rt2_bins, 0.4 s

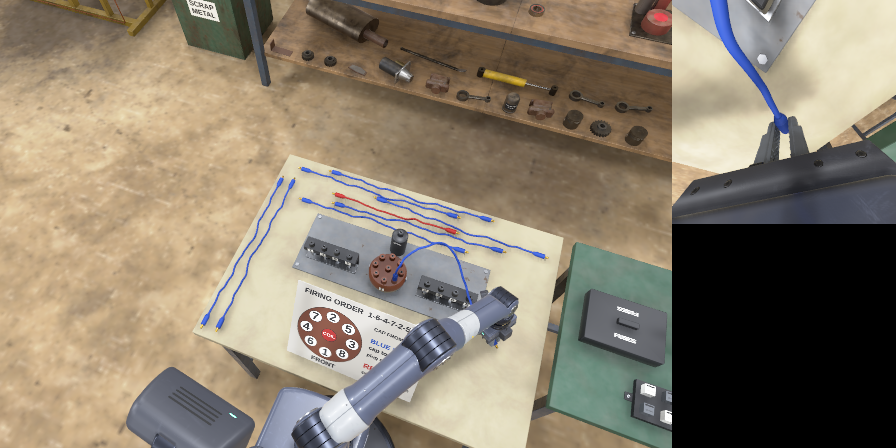R 527 -377 76, -14 -19 -97, 82 -57 -1, 15. Base. Camera -7 -110 1529, 44 21 -87, 38 -93 -3

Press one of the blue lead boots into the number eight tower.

0 144 146 147 176 95 115 254 128 128 128
